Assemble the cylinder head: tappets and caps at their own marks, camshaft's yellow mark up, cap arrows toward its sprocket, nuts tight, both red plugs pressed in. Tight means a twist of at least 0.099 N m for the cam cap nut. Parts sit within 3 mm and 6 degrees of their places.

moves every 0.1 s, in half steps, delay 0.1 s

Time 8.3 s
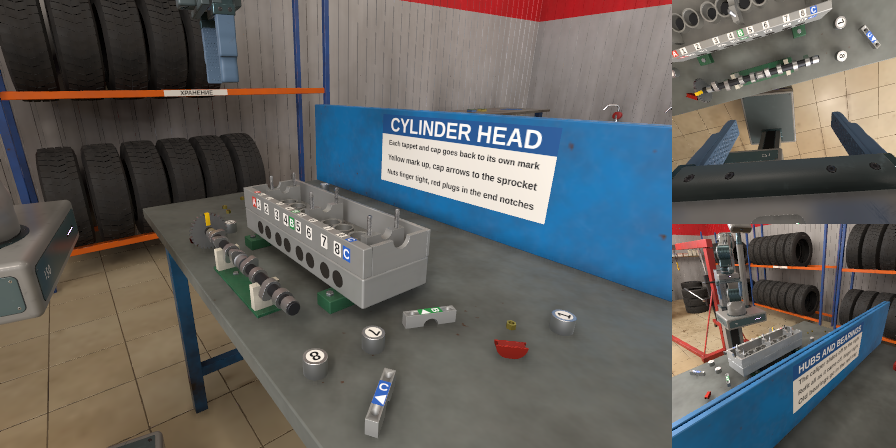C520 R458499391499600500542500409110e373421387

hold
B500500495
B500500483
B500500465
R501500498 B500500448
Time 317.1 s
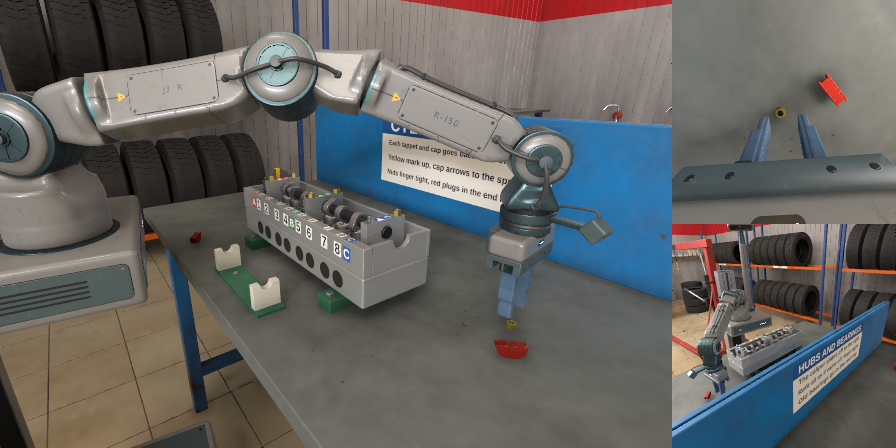C520 R563581376500600500426500433032e480497392

R500500500
hold
R502504500500504500500
R504512500500506500500
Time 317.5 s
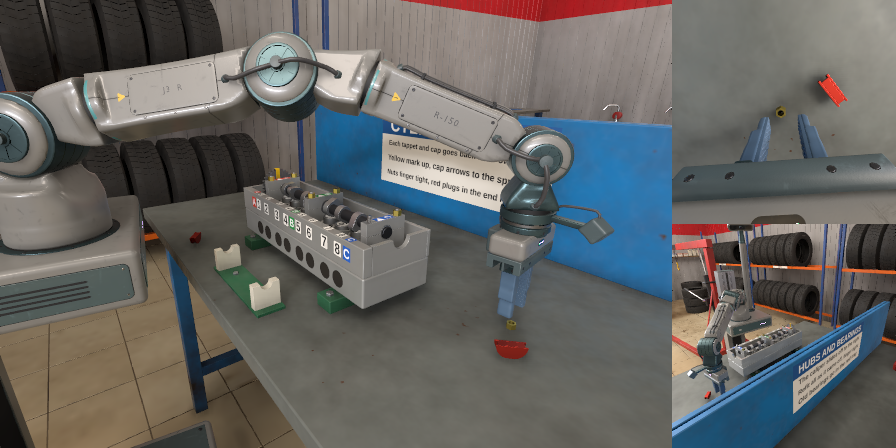C520 R563581376500600500426500433032e481498392

R504526500498508500500
R504536500498506500500
R504532502500504500500
R502524500
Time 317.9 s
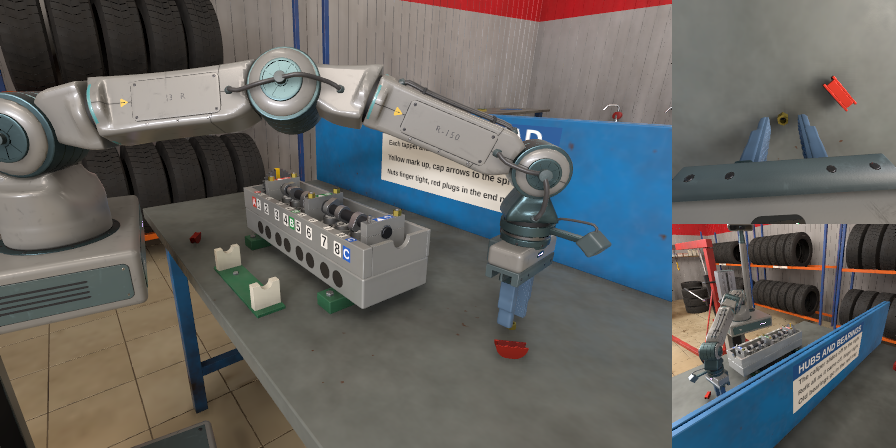C520 R564587376500600500423499436032e481503392

R500510500
hold
R500500500
hold
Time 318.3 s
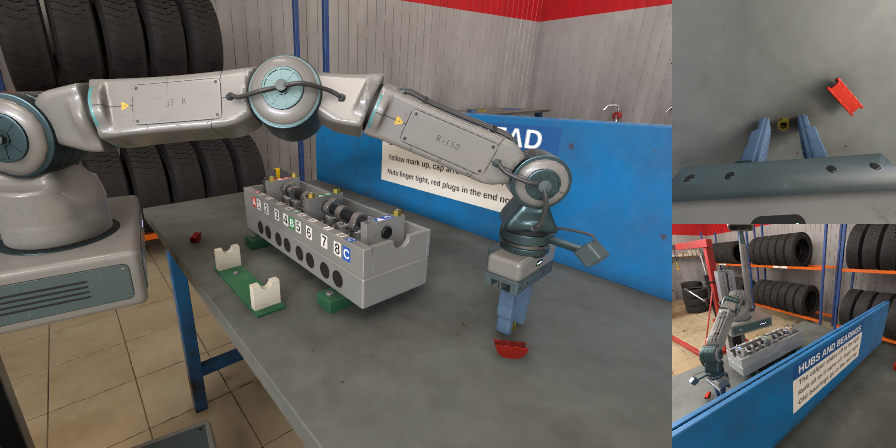C520 R564588376500600500423500437032e481504391

R500500500500500500468
R500500500
hold
hold
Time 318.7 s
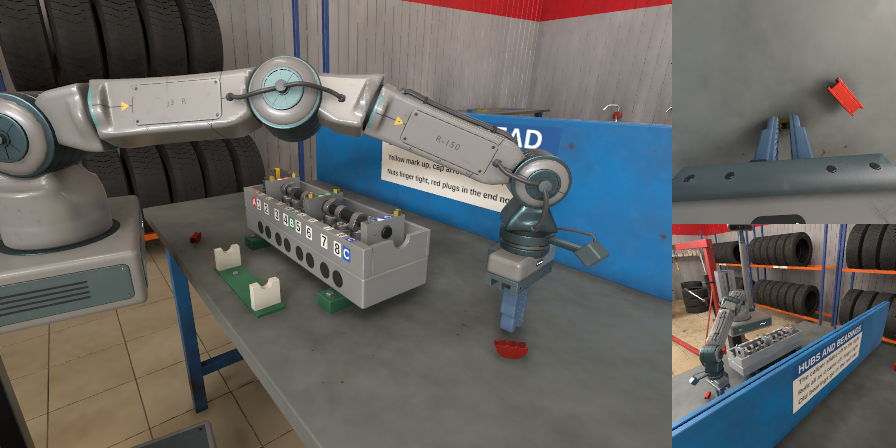C520 R564589376500600500423500437012e482504391

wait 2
R496484502
R488464503500496500500
R471442511500476500500
R453434516500452500500
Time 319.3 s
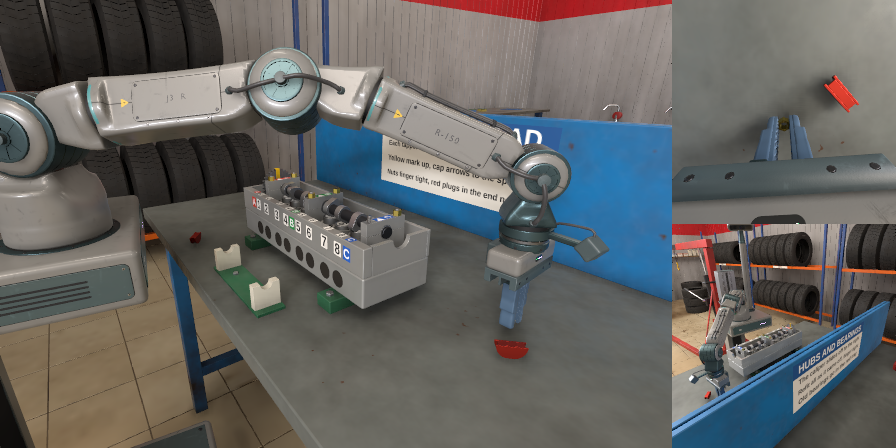C520 R563584376500600500424500435012e480495394

R445434519498426500500e466386528
R445440519498410500500e463400518
R447444519498402500500e462410506
R445446517500400502500
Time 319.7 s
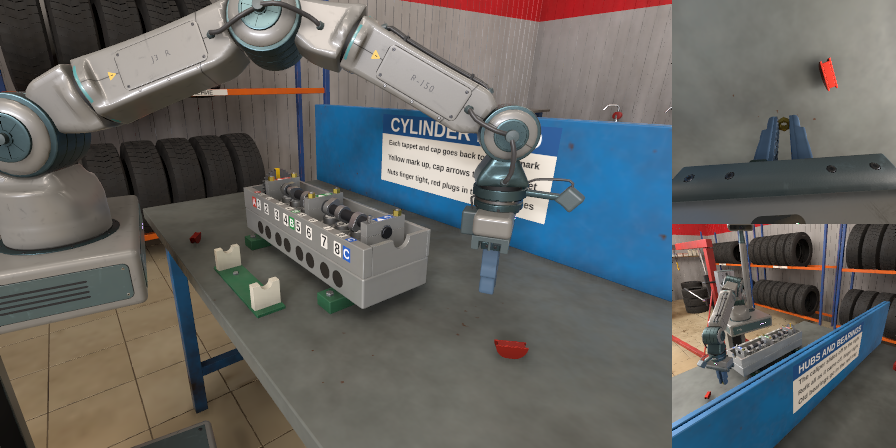C520 R550570381501600500478500402012e472472398

R443446517500400502500
R441450519500400502500
R441450519498400500500
R441450521498400500500
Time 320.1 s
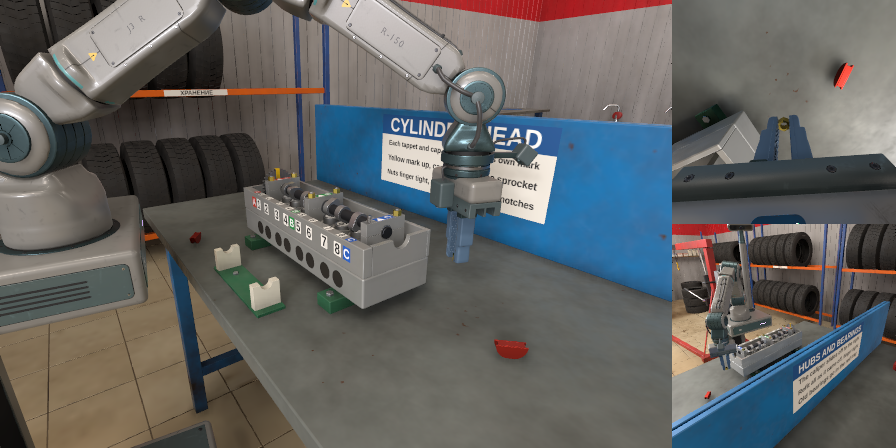C520 R538559384501600500548500412012e462456395

R439450521500400500500
R439454521500400502500
R437454519500400502500
R435456521498400500500
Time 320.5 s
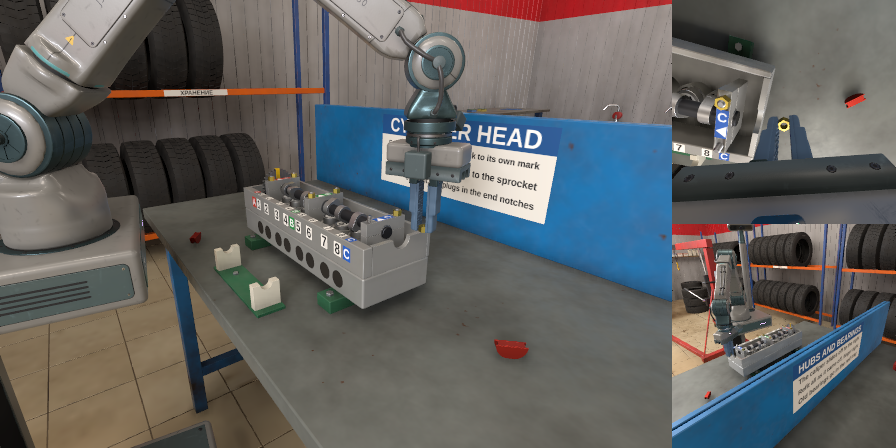C520 R527550388500600500591500458012e450444391

R433460523498404500500
R435466523500414500500
R449484517500442502500
R463502512500472502500
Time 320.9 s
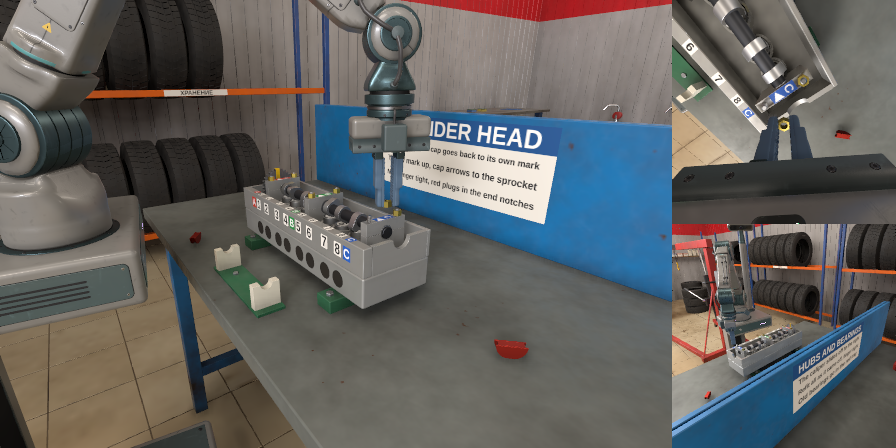C520 R514542393501600500598499522012e439435388

R482508507
R494504502500498500500
hold
hold
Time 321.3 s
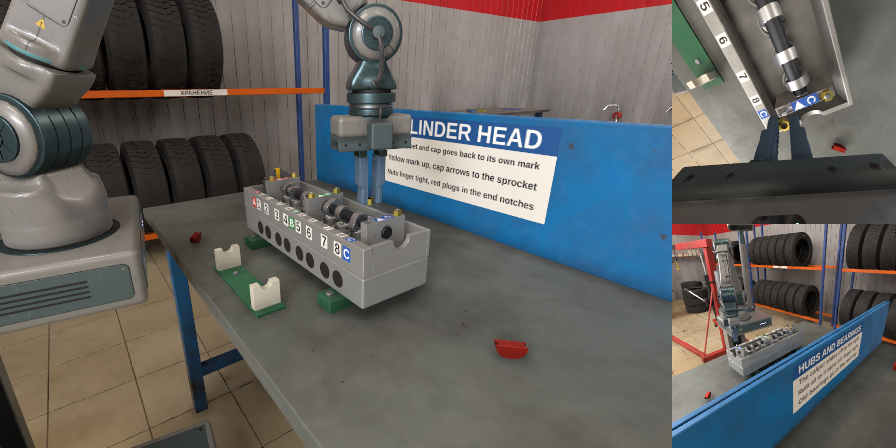C520 R510543394500600500596500529012e438434388

R502510502
R502520502
R502524502
R502522500
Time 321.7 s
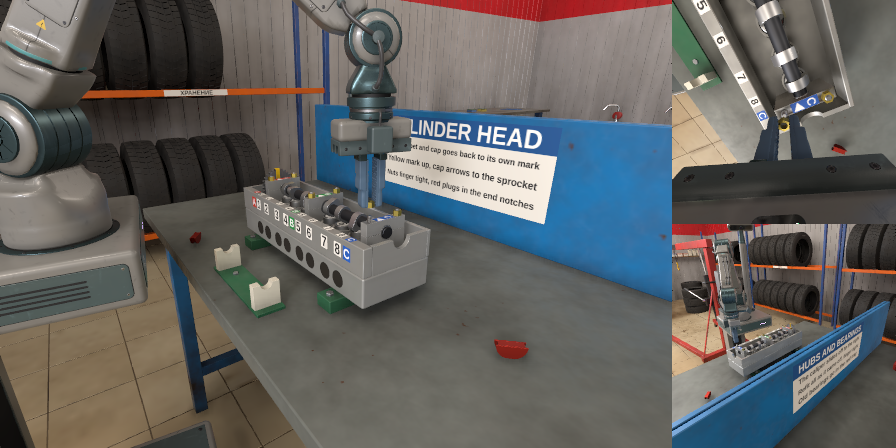C520 R510546394500600500596500528012e439435388

R500518500
R500516500
R500510500
R500508498500508500500
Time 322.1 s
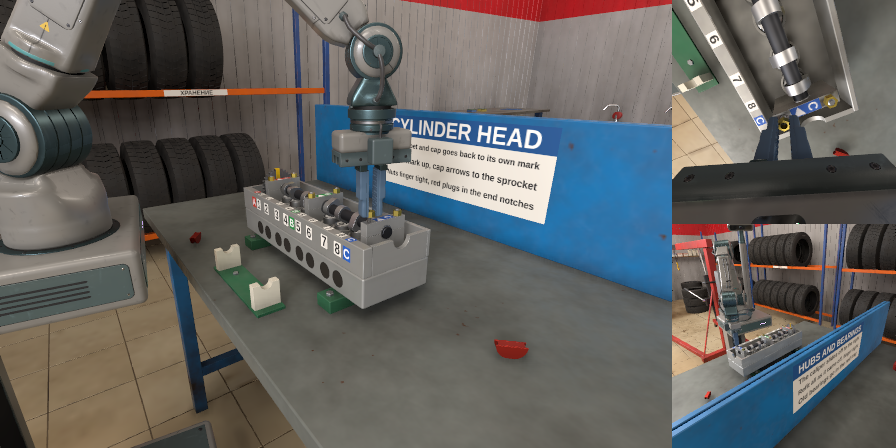C520 R510549394500600500596500528012e441437388

R500502498500550500500
R500500500500596500500
R500500500500620500500
R500500500500624500500
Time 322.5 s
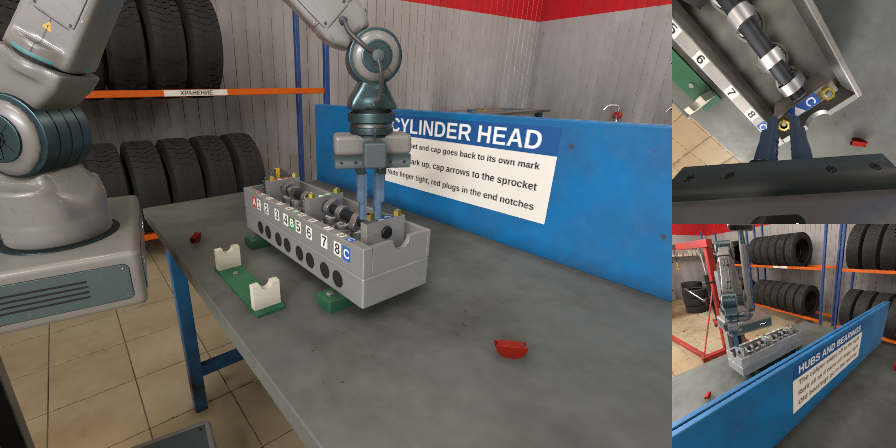C520 R510550394500600500599500484012e441436393

R500500500500624500500
R500500500502624500500
R500500500502624500500
R500500500500624500500
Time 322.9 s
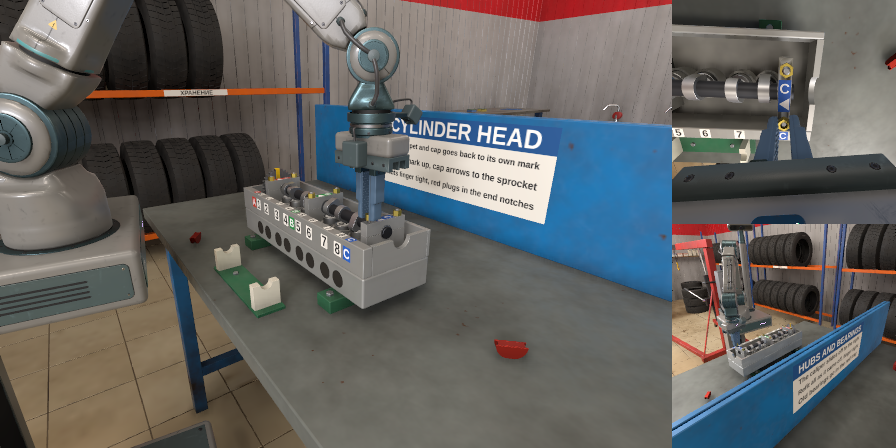C520 R510550394500600500549500413012e441436400

R500500500500624500500
R500500500502624500500
R500500500502624500500e502508542
R500500500500626500500
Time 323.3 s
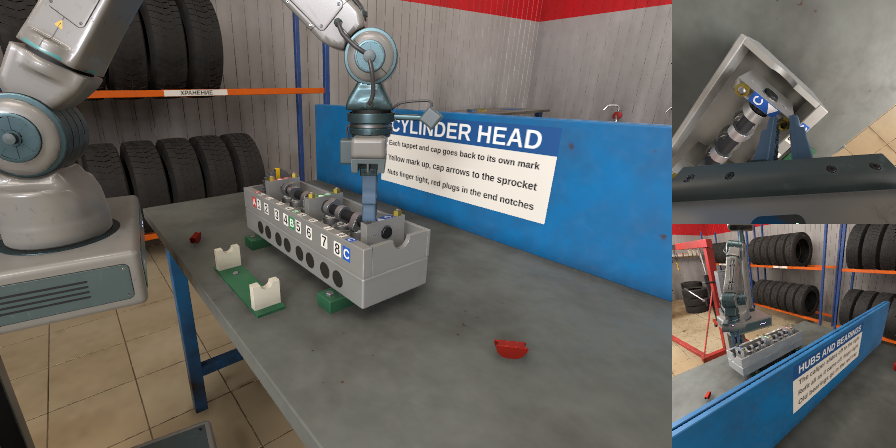C520 R510550394500600500463500407012e441438407

R500500500500626500500
R500502500500624500500
R500502500500624500500
R500502500502624500500
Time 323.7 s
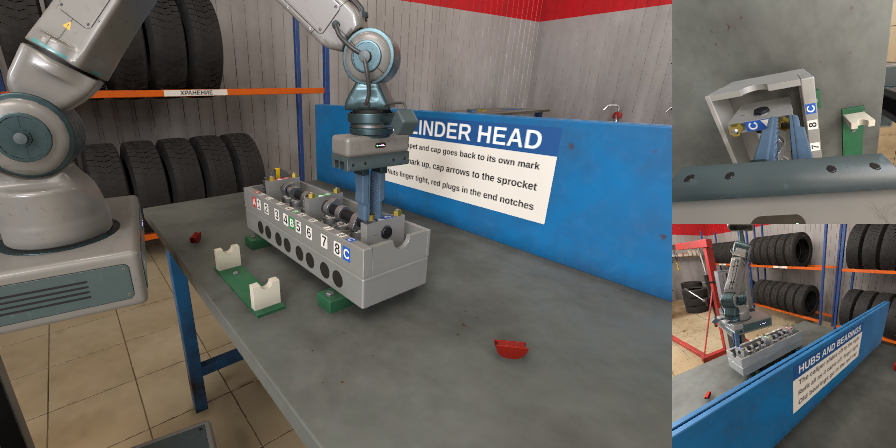C520 R510550394500600500402500482012e442440416

R500502498502624500500
R500502498500624500500
R500502498500624500500
R500502500500616500500
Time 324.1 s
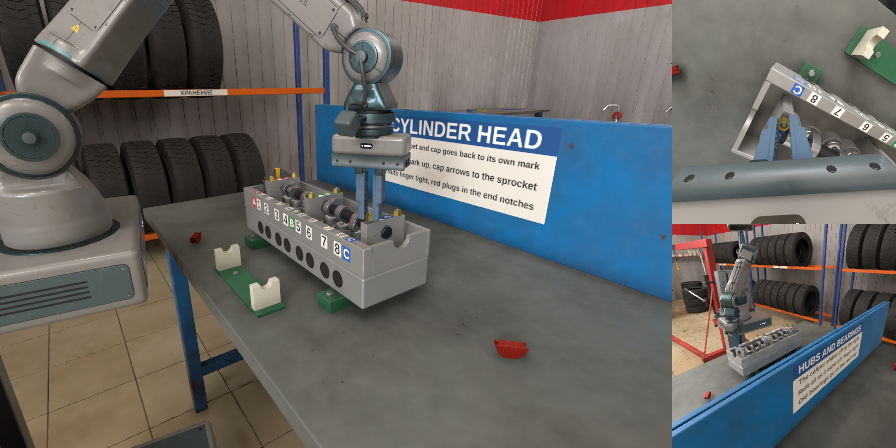C520 R511550394500600500418500557012e443444424

R500502500500576500500
hold
hold
hold
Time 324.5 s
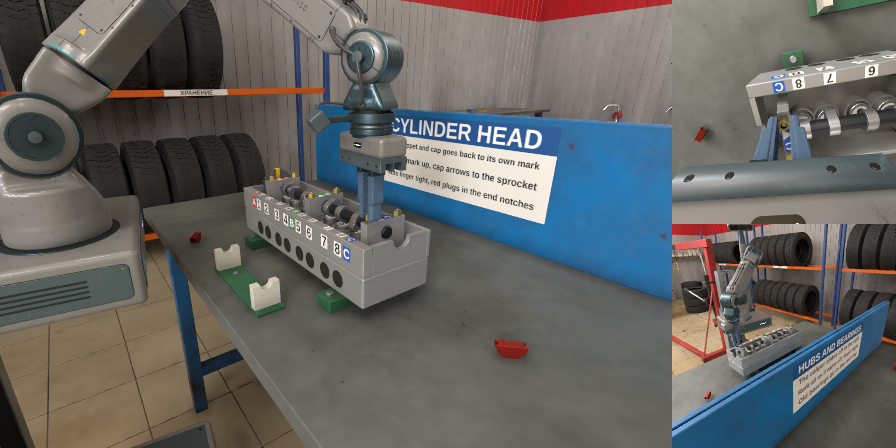C520 R511550394500600500450500587012e443445428

R500502500500500500510
R500502500500500500509
hold
hold
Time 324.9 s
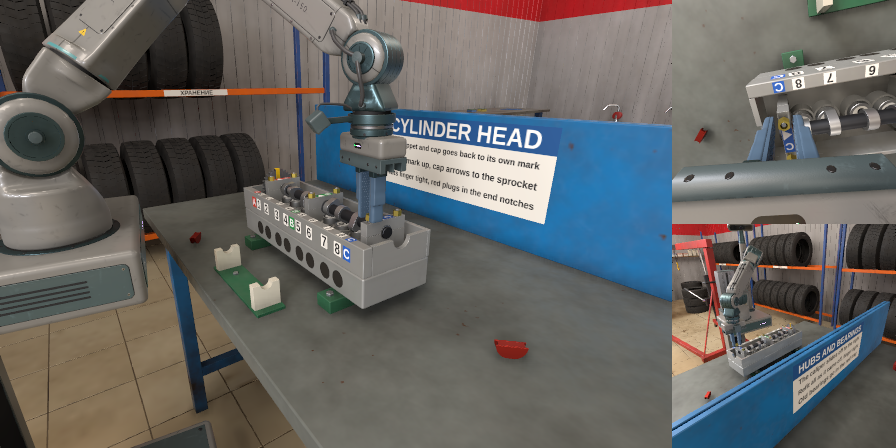C520 R511550394500600500451500587021e443445428

R500498498500474500500
R500498498500428500500
R500498498500392500500
R500498500500380500500
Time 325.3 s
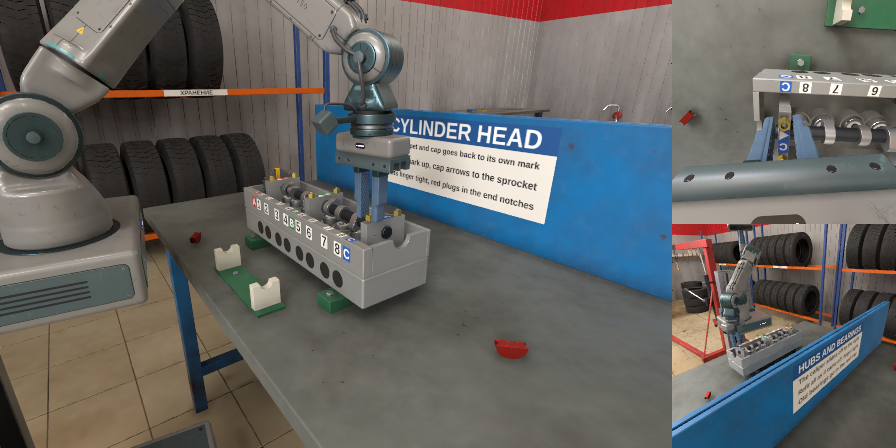C520 R511550394500600500418500558021e443443423

R500498500498378500500
R502498500498378500500
R500500500500380500500
R500500500500380500500
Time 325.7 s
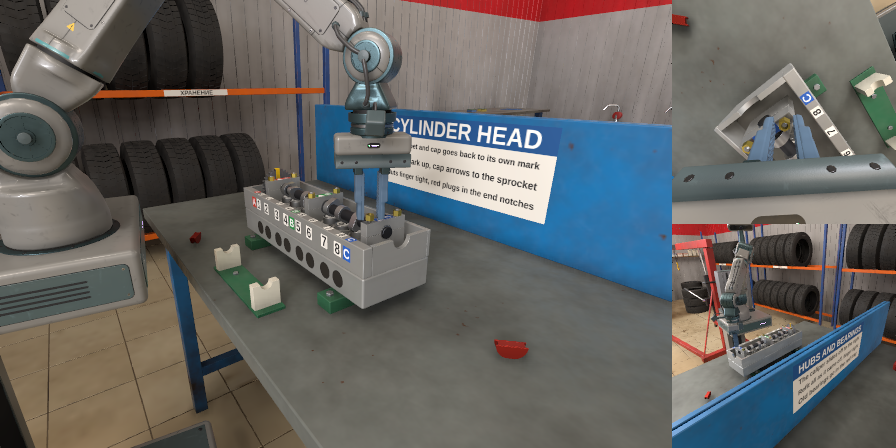C520 R511550394500600500403500474021e442440414

R500500500500380500500
R500498500500378500500
R500498500500378500500
R500500500498378500500
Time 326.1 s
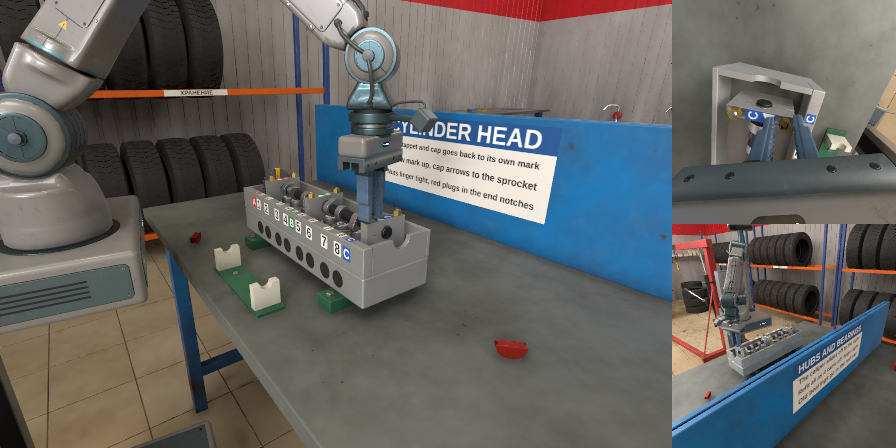C520 R511550394500600500468500405021e441438406

R500500500498380500500
R500500500500380500500
R500500498500380500500
R500500498498378500500
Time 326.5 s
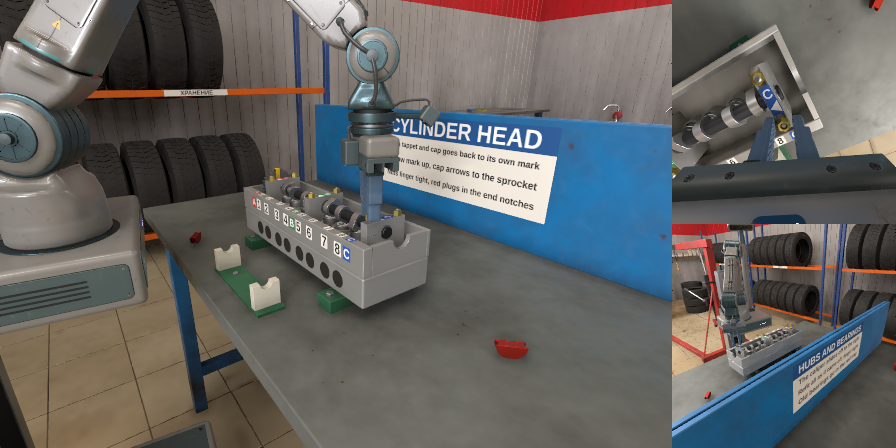C520 R511550394500600500552500414021e441437399

R500500500498378500500
R500500502500380500500
R500500500500380500500e499500474
R500500500500378500500
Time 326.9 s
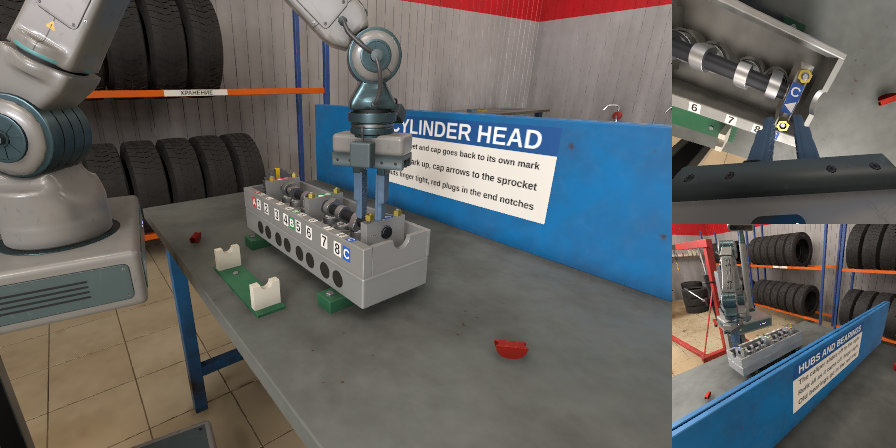C520 R511550394500600500596500474021e441436393

R500500500498378500500
R500500498498380500500
R500500500500380500500
R500500500500380500500
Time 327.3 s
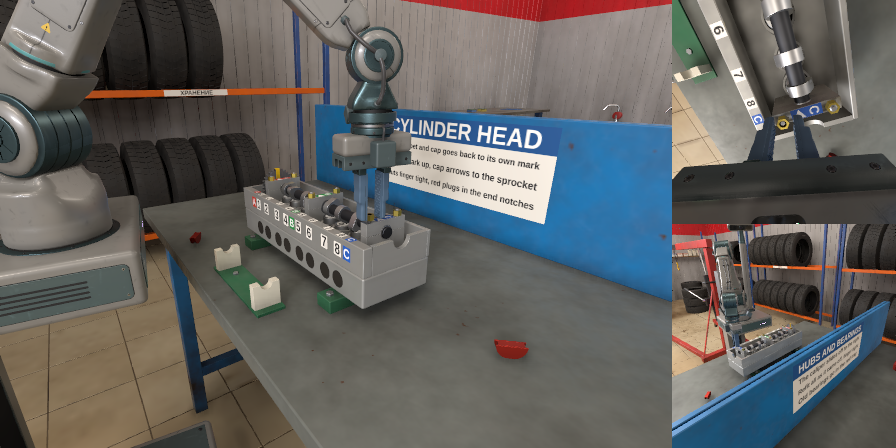C520 R511550394500600500582500557021e441437386

R500500500500404500479
R498500500500450500500
hold
hold
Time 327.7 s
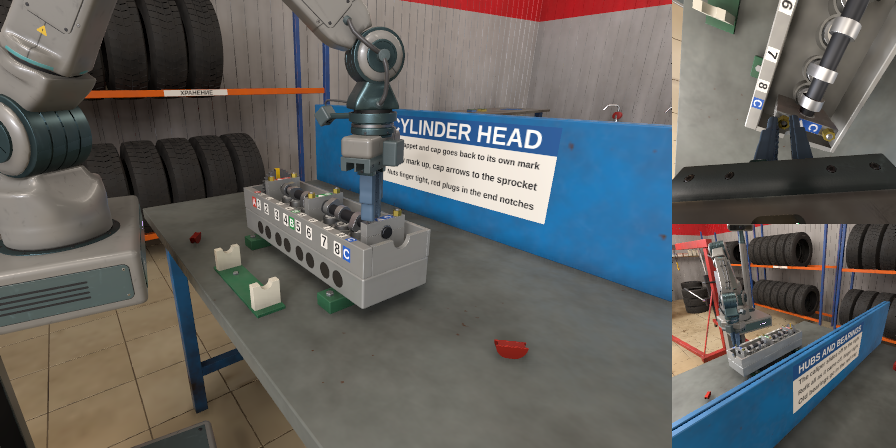C520 R511550394500600500550500587012e441438382

R500498500500528500500
R500500500500574500500
R500500500500608500500
R500500502502620500500
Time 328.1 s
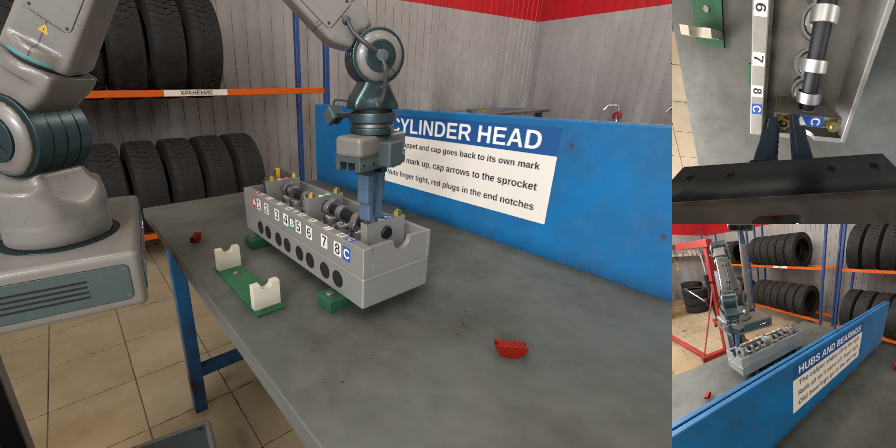C520 R511550394500600500582500557012e441437386

R500500502502620500500
R502500502502620500500
R502500502502622500500
R502500502500622500500
